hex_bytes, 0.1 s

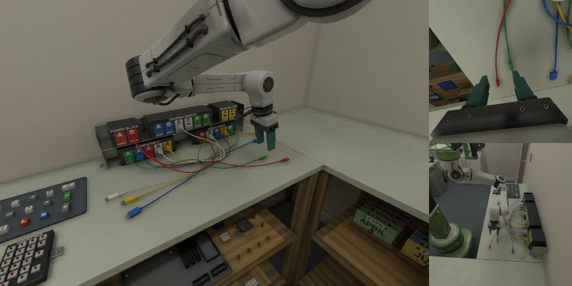R 181 328 646, 19 98 9, -43 0 91, 52. Base. Camera 419, -1 45 89, 100 3 0

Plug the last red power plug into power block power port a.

77F7C58458217FC87372C800800800
